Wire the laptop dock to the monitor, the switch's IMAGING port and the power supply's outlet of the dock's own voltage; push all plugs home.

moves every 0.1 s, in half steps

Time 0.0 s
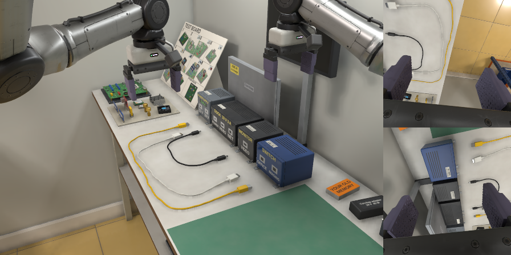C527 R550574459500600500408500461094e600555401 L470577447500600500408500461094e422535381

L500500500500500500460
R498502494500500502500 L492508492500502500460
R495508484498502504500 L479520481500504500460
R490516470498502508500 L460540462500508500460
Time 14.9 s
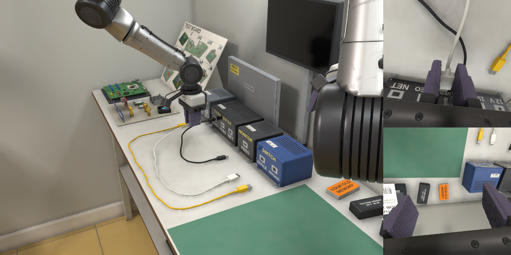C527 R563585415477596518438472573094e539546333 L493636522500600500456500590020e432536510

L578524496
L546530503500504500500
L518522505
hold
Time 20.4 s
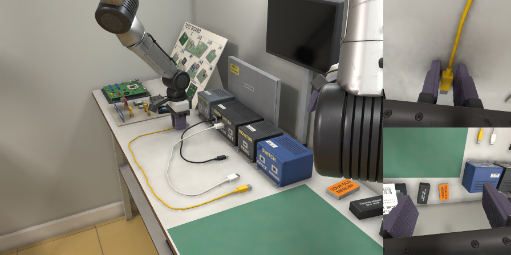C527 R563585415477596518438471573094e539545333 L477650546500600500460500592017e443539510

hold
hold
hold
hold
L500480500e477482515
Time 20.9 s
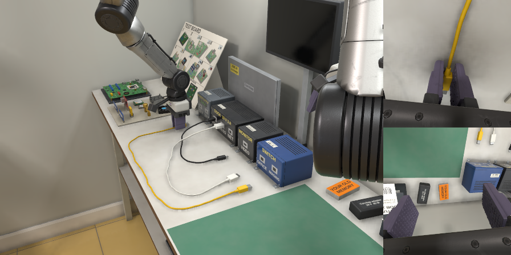C527 R563585415477596518438472573094e539545333 L477650546500600500460500592014e442539510

L500456496
L505432488
L516424471
L539448446
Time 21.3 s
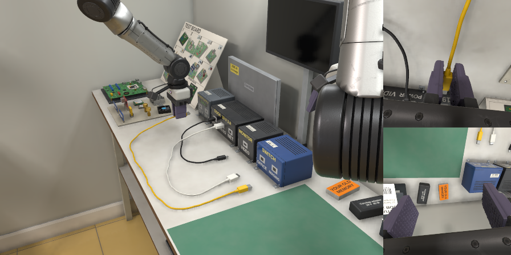C527 R563585415477596518438471573094e539546333 L479636542500600500460499592014e431531514

L558480425
L569500410
L569502410
L565502414500502500500
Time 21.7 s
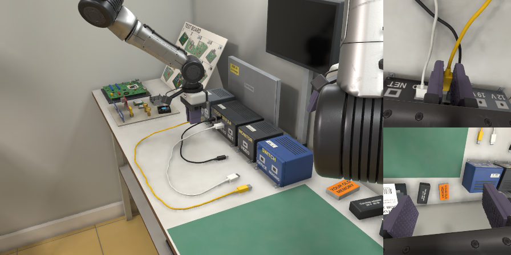C527 R563585415477596518438472573094e539546333 L493635524500600500460500592014e432534511

L566504416
L568510422
L567516434e551530477
L550526463
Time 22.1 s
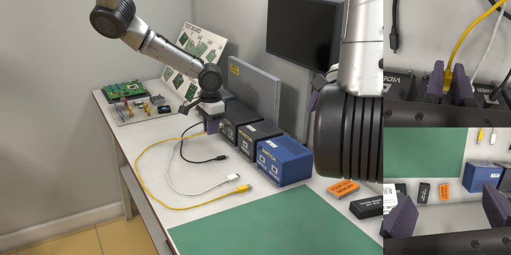C527 R563585415477596518438472573094e539546333 L506638509500600500461500592014e440541506

L534528492
L514520505
hold
hold
hold
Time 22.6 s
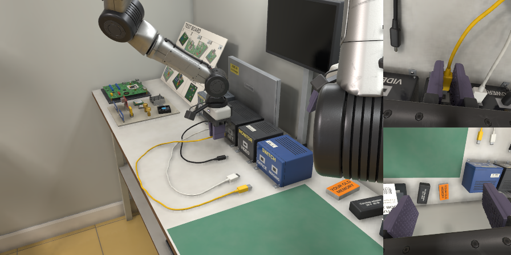C527 R563585415477596518438471573094e539545333 L509641509500600500461500592014e446544504

L506500502
L514500505
L516498507
L516498507
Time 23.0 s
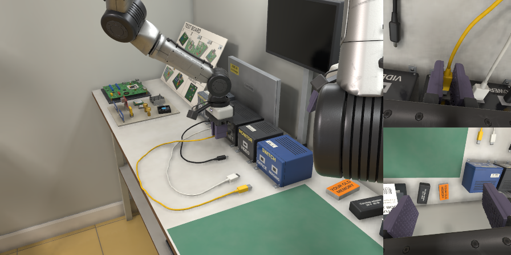C527 R563585415477596518438472573094e539545333 L512641510500600500461500592014e448544504

L520498507500500498500
L531496510502500496500
L539494514502502494500
L543492516504502492500
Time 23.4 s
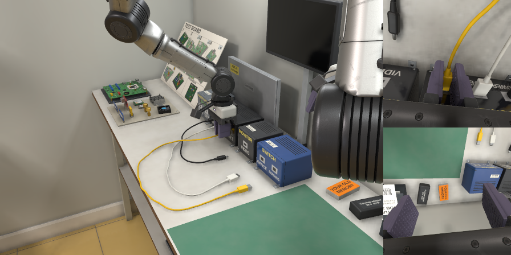C527 R562585415477596518438471573094e539545333 L514641511500600500461500592014e451544504

L541492514
L537492512
hold
hold
L518496507502500496500
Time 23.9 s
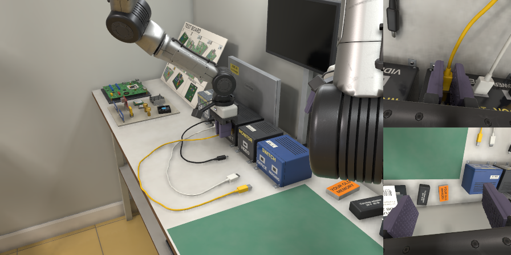C527 R562585414477596518438471573094e539545333 L515641511500600500461500592014e452544504

L504500502500500498511
L500500500500498500500
hold
hold
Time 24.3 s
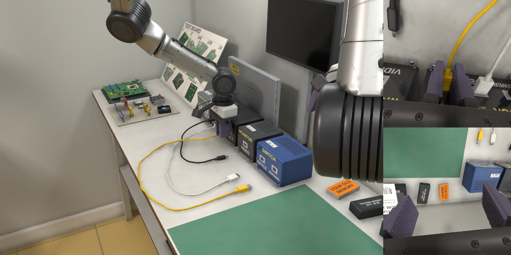C527 R563585415477596518438471573094e538545333 L515641511500600500460500592015e451544504

hold
hold
L498498498
L496482496
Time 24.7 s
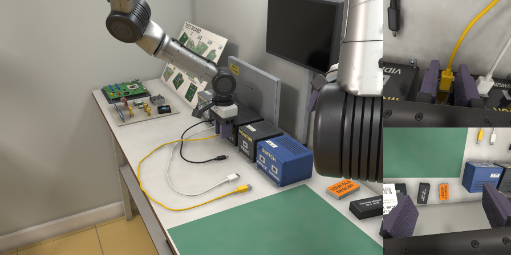C527 R563585415477596518438471573094e539545333 L515641511500600500460500592025e451544504

L491466488500502500500
L484468461500506500500
L478480429500510500500
L477496409498514500500
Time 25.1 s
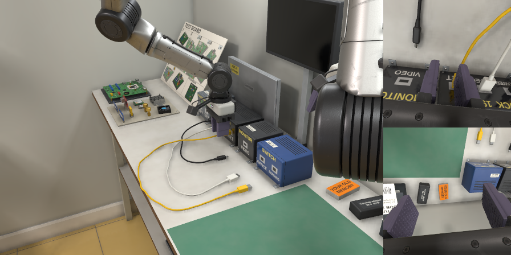C527 R563585415477596518438471573094e539545333 L512635504500600500464499593025e444543504

L479506411500514500500e479510479
L484508431500510500500e489510483
L489506453500506500500
L495502476
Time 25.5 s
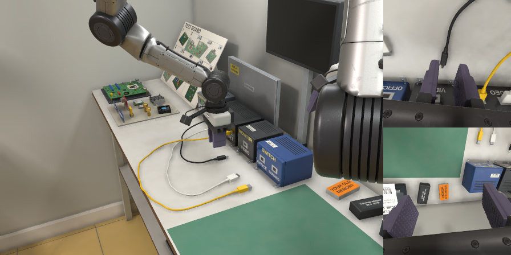C527 R563585415477596518438471573094e539546333 L508636489500600500471500596025e441545500

L498502492
L500500500
hold
L500504500
L500522500
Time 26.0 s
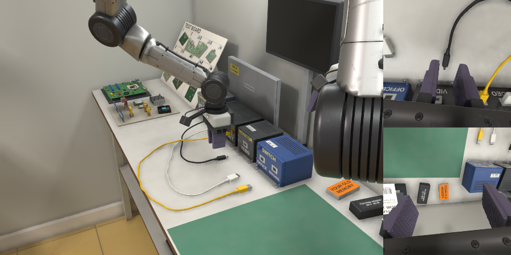C527 R563585415477596518438471573094e539546333 L508636488500600500471500596025e441545500

L502542500
L502550500
L502548502
L500538502
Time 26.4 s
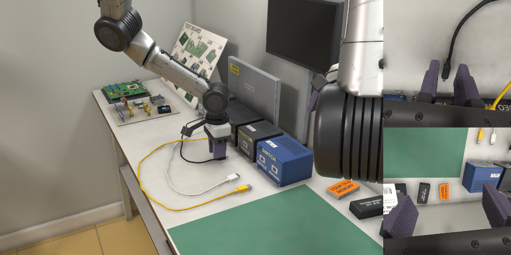C527 R563585415477596518438472573094e539546333 L508646488500600500471500596025e445548496

L500530500
L498516500
L500506500
L500500500
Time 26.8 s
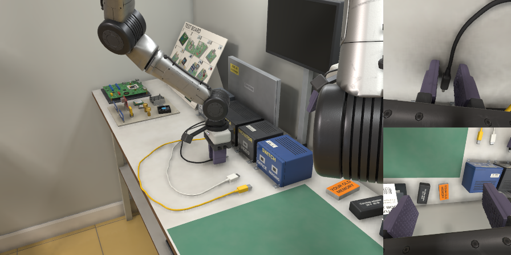C527 R563585415477596518438471573094e539546333 L508650488500600500471500596025e447550494

L500500500500498500475
hold
L500500500500500500500
hold
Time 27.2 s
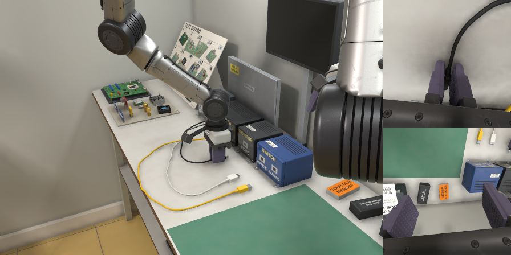C527 R563585415477596518438471573094e539546333 L508650488500600500471500596012e447550494

hold
hold
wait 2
L500476500
L496452504
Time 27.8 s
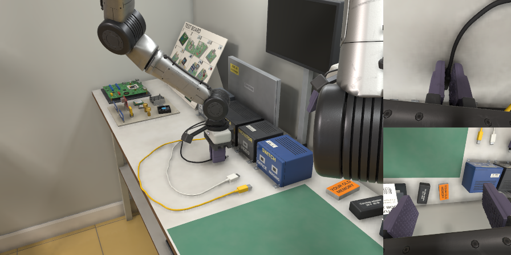C527 R563585415477596518438472573094e539546333 L508648488500600500471500596011e446549495

L489430523
L482426543500498500500e457462548
L474450574500496500500
L467482598498494500500
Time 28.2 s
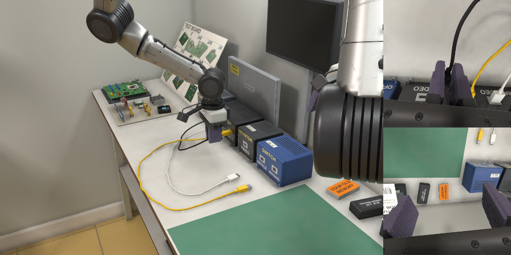C527 R563585415477596518438471573094e539546333 L505635496500600501469500595011e438543503

L464500610498494500500
L466500612500494500500
L466500610
L466500612502494500500
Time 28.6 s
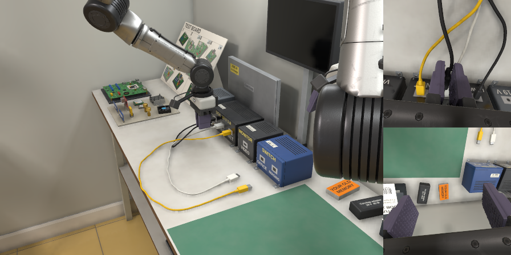C527 R563585415477596518438471573094e539546333 L498635519500600500466500594011e435537510

L466502612500494500500
L466502610500494500500
L472506610
L479514599502496500500
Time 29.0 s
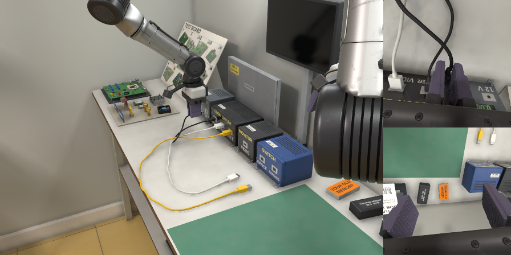C527 R563585415477596518438471573094e539546333 L491636542500600499462501593011e438533515

L498524568
L514530533
L515524509
hold
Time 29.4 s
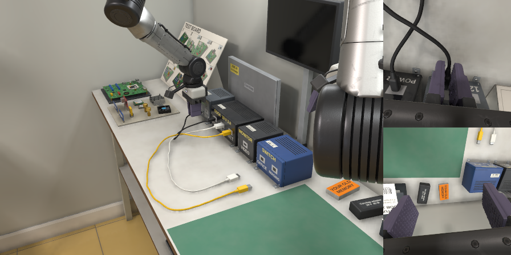C527 R563585415477596518438472573094e538546333 L492641552500600500461500592011e448536515

hold
hold
hold
L508500502
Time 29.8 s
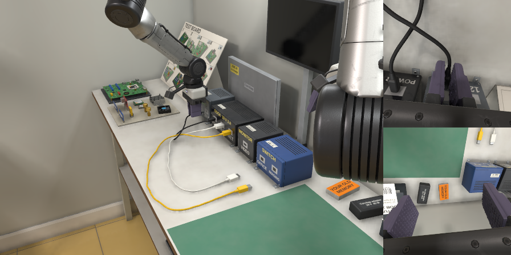C527 R563585415477596518438472573094e539546333 L492641552500600500461500592011e448536515

L514500503
L516498505
L514498507
L521498509500500498500
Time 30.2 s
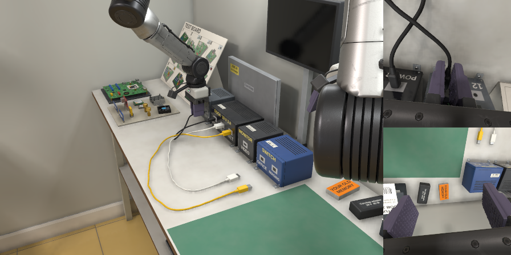C527 R563585415477596518438472573094e539546333 L494641553500600500461500592011e451536515

L534496508500500496500
L543494512504502494500
L551492515504502492500
L549492513
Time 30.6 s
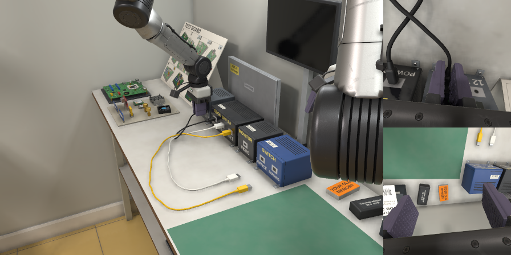C527 R562585414477596518438471573094e539546333 L496641554500600500461500592011e455537515

hold
hold
L522496505502500496500
L504500500500500498511
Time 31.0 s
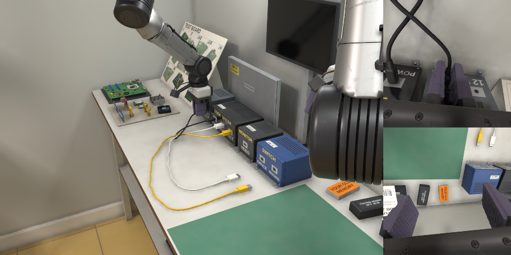C527 R562585414477596518438471573094e539546333 L496641554500600500461500592011e455537515

L502500498500500500500e494494504
L502500498
hold
hold
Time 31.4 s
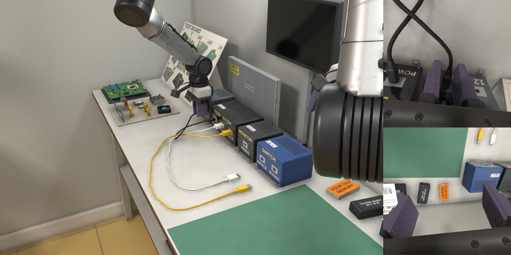C527 R563585415477596518438472573094e538546333 L497641553500600500461500592022e454536515

hold
L498496500
L498480496
L495464486500500500513
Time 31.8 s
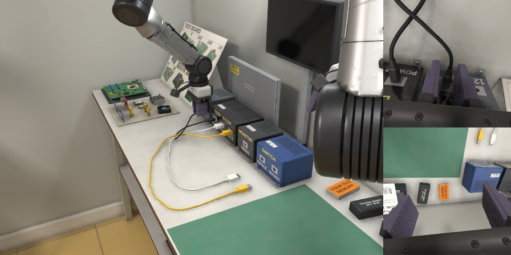C527 R563585415477596518438472573094e539546333 L497640553500600500461500592022e452535516

L502464456500498500500
L512476419
L520492395498496500500
L522500393
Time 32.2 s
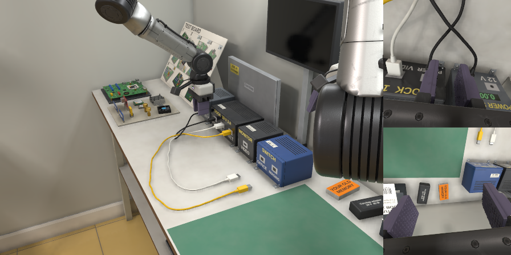C527 R563585415477596518438471573094e539546333 L498634539500600500459500591031e441534516

L522504395500496500500
L520504395500496500500
L522504393
L522504395498498500500
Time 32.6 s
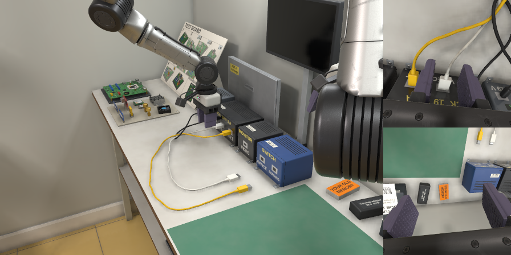C527 R563585415477596518438471573094e539546333 L503634517499600500457499590035e439538510

L522504393498496500500
L522504395500496500500e504526466
L522504395500496500500e510526463
L522502395e512528459
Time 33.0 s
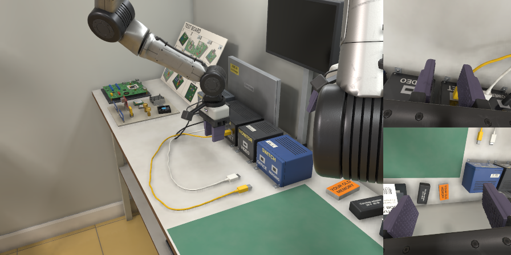C527 R563585415477596518438472573094e539546333 L507635495500600500454500589035e440544502

L522502393500496500500e513530453
L522504395
L522504395500496500500
L521504401
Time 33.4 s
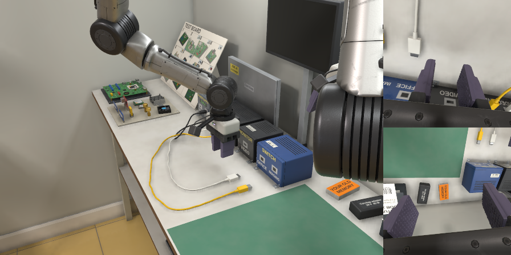C527 R563585415477596518438472573094e539545333 L511636476500600500453500588035e443550492

L516502423500498500500
L511502449
L505500476
hold
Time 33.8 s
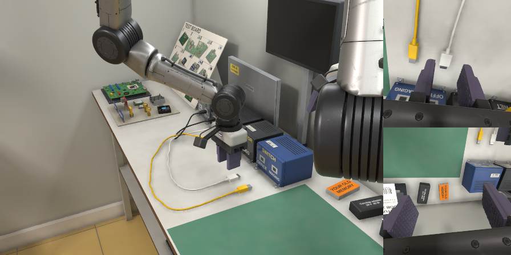C527 R563585415477596518438472573094e539545333 L514636461500600500451499587035e445553485

hold
hold
L500522502500504498500
L500544502500506498500
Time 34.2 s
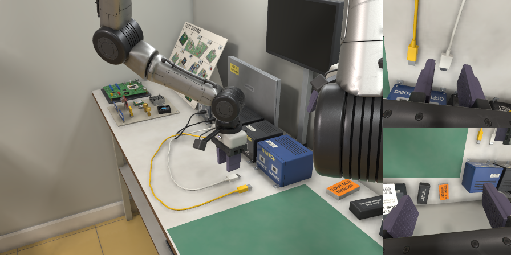C527 R563585415477596518438471573094e539545333 L514638461500600500452500588035e446554485

L500552500498508500500
L500548500
L500540502500504500500e522506495
L500530500
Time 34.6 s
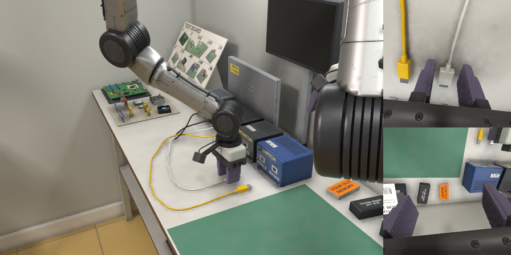C527 R563585415477596518438472573094e539546333 L514649461500600500456500590035e450555482

L500516500
L500506500
hold
L500500500500500500465
hold
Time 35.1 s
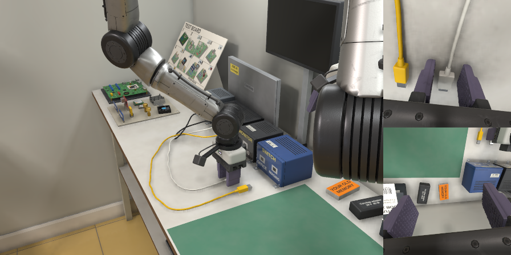C527 R563585415477596518438471573094e539546333 L514650461500600500456500590035e452556482

hold
hold
hold
hold
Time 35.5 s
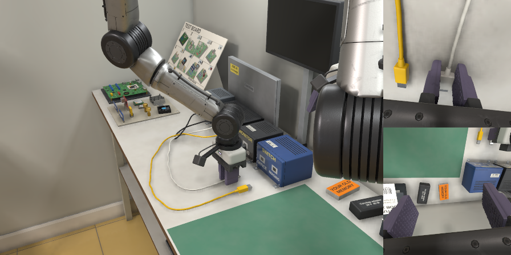C527 R563585415477596518438471573094e539546333 L514650461500600500456500590020e451556482

hold
hold
L500478500
L498454502
L497434518
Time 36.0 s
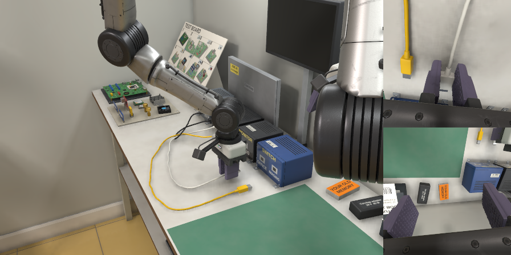C527 R563585415477596518438471573094e539546333 L514645461500600500456500590020e449555483

L498428538500502500500
L504448570500504500500
L507480596500506500500
L514506605500506500500e517476551
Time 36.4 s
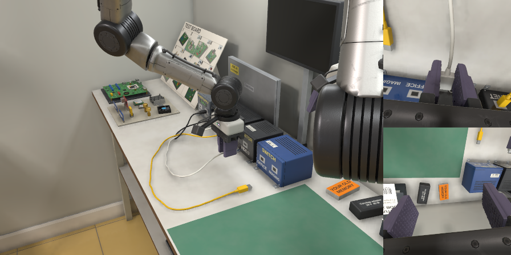C527 R563585415477596518438471573094e539546333 L515635476500600500459500591020e445550493

L517516597500504500500e526482543
L521526563
L522530531
L514520507
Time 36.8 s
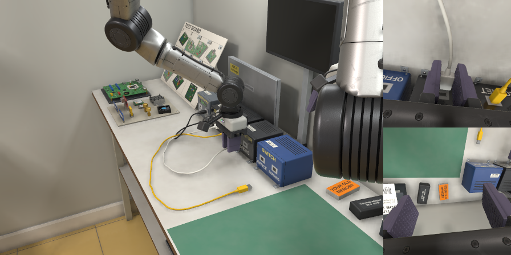C527 R563585415477596518438471573094e539546333 L519640488500600499460501592020e451549498

hold
hold
hold
hold
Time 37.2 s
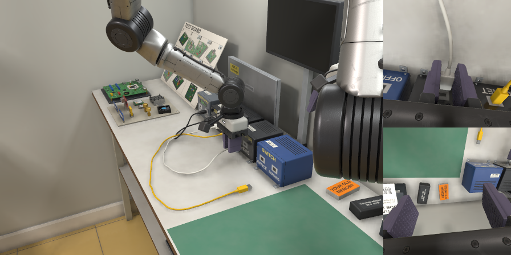C527 R563585415477596518438471573094e539546333 L519641488500600500460500592020e452549497

hold
L506500502
L514500503
L518500505
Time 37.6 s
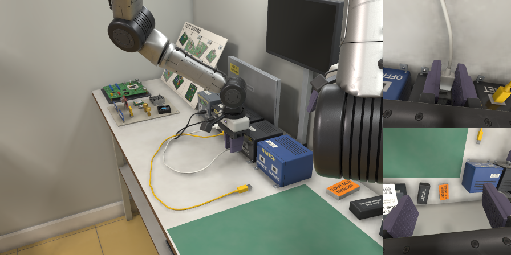C527 R563585415477596518438472573094e539546333 L521641488500600500460500592020e453549497

L516500505
L517498509502502498500
L527496511502502496500
L535494512502502494500
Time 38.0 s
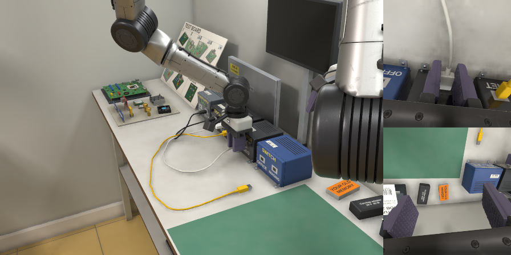C527 R562585415477596518438471573094e539546333 L523641489500600500461500592020e456549497

L541492514
L539492514504500492500
L535492512
hold
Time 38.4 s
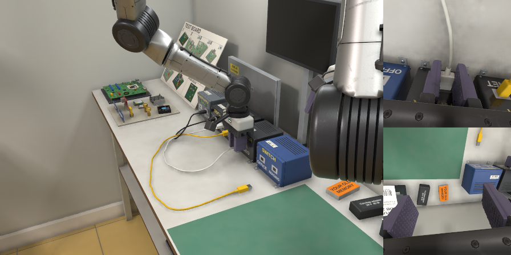C527 R562585414477596518438471573094e539546333 L524641490500600500461500592020e457549497

hold
L518496505500500496500
L504498500500500500511
L500500500
L500500498500500498500
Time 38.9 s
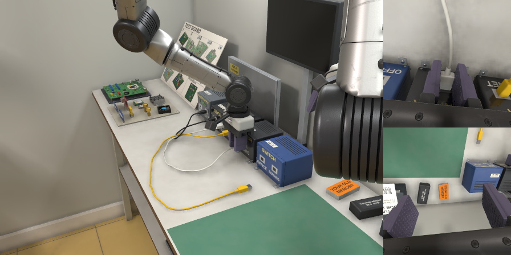C527 R563585415477596518438471573094e538546333 L524641490499600500461500592020e456549497

hold
L500500500
hold
L500496500
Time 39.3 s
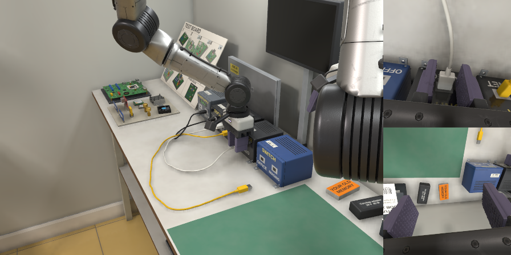C527 R563585415477596518438471573094e539546333 L524641490500600500461500592031e456549497

L496478492
L491462478
L487468445
L487484409e486512473
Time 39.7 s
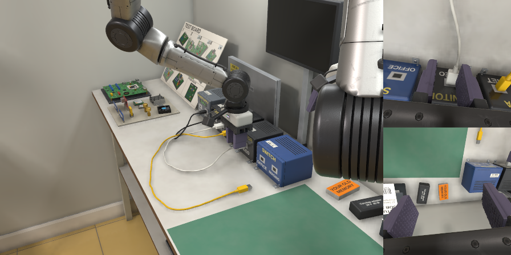C527 R563585415477596518438471573094e539546333 L522635482500600500461500592031e452549497

L492498382e496520458
L491504380
L490508386
L490508390
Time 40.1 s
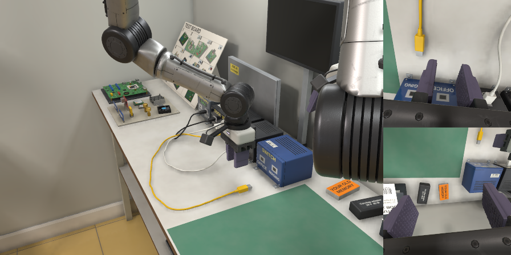C527 R563585415477596518438472573094e539546333 L520636458500600500461500592031e451554487

L491506410
L495504438
L498502472
L500500492
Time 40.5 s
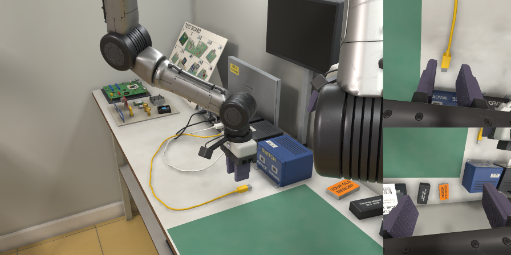C527 R563585415477596518438472573094e539546333 L519636447500600500461500592031e451556479

hold
hold
L502522500
L504544502500498500500
L504552502
